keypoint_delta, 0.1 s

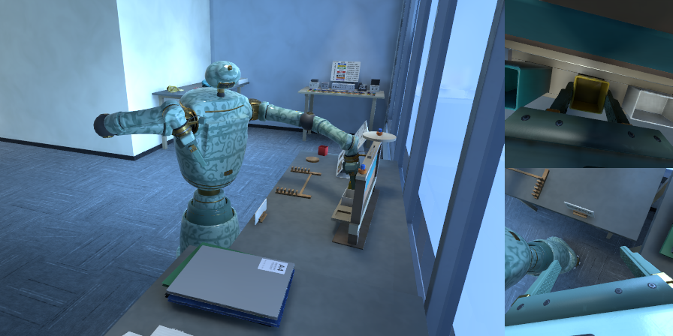R -194 434 1265, 46 88 12, 25 0 -97, 110. L 503 635 1506, 24 97 -4, -42 7 -90, 53. Base. Camera 744, 1 35 94, 100 -2 0

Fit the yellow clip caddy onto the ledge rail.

R500500500 L500505497503500514495500496 B500500500
